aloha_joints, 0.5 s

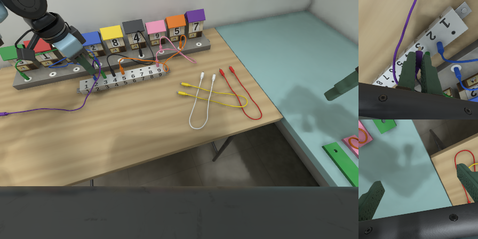R joints 115 77 -61 120 96 -105 38, 428 -391 185, 8 1 -100, -7 100 1, 110. L joints 133 50 -100 91 97 -77 -2, 591 286 104, 11 -12 -99, 67 74 -1, 10. Torso joints 298. Base. Head 0 60. Camera 213 0 441, 50 0 -87, 0 -100 0
[2.319, 0.875, -1.745, 1.596, 1.689, -1.350, -0.030, 0.09, 2.013, 1.352, -1.072, 2.094, 1.677, -1.827, 0.672, 1.00, 0.298, 0.000, 0.000, 0.000, 0.001, 1.052]

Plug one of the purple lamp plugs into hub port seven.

[2.304, 0.827, -1.730, 1.682, 1.525, -1.211, 0.468, 0.00, 2.013, 1.352, -1.072, 2.093, 1.677, -1.827, 0.671, 1.00, 0.298, 0.000, 0.000, 0.000, -0.002, 1.051]
